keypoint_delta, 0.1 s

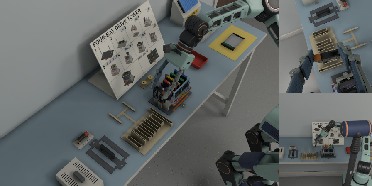R 124 994 863, -42 81 -40, -69 0 73, 59. Base. Camera 1212, 3 76 64, 100 -4 0

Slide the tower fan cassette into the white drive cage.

R510490510471500517502500517 B500500500
